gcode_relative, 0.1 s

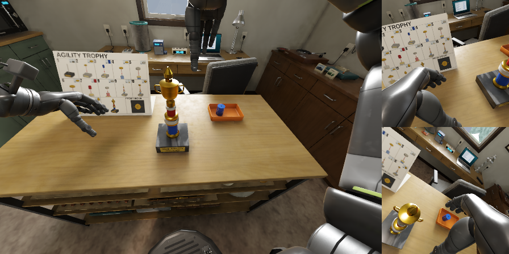R 483 -152 364, 0 -1 -100, 94 -34 1, 96, tips 15 -11 123, 21 104 125, 4 105 126, -13 105 121, -28 103 103. L 524 142 183, -8 -46 -88, -98 18 0, 90, tips 15 6 125, 21 -99 126, 4 -99 125, -13 -99 122, -27 -99 105. Base. Camera 156 -27 469, 65 -26 -71, -32 -95 5

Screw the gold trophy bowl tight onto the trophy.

T1 G91 G1 X-5.0 Y-8.1 Z1.1
T2 G91 G1 X0.0 Y0.0 Z0.0 A0.0 B0.0 C0.0 S90.9
